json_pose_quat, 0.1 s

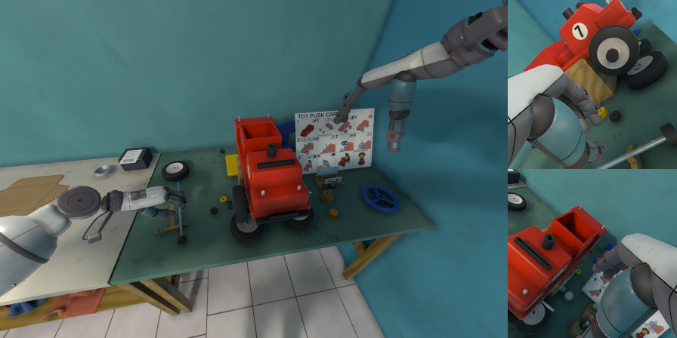R 526 -317 1224, -1 0 -100, 97 26 -1, 119, tips 21 -14 152, 30 130 154, 6 130 155. L 624 216 890, 24 -36 -90, -27 87 -42, 22, tips 21 -37 153, 33 -79 154, 9 -79 154. Base. Head -9 41. Camera 215 -13 1412, 74 -11 -66, -15 -99 0
{"right": {"position": [0.526, -0.317, 1.224], "rotation": [0.002, -0.608, -0.794, 0.002], "gripper": 0.119, "thumb": [0.021, -0.014, 0.152], "index": [0.030, 0.130, 0.154], "middle": [0.006, 0.130, 0.155]}, "left": {"position": [0.624, 0.216, 0.890], "rotation": [0.091, -0.157, 0.962, -0.202], "gripper": 0.022, "thumb": [0.021, -0.037, 0.153], "index": [0.033, -0.079, 0.154], "middle": [0.009, -0.079, 0.154]}, "base": [0.000, 0.000, 0.000], "head": [-0.149, 0.722]}

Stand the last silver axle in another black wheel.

{"right": {"position": [0.527, -0.317, 1.224]}, "left": {"position": [0.627, 0.229, 0.886], "rotation": [0.102, -0.130, 0.972, -0.169], "gripper": 0.024, "thumb": [0.022, -0.036, 0.153], "index": [0.034, -0.080, 0.155], "middle": [0.009, -0.081, 0.155]}, "head": [-0.152, 0.720]}
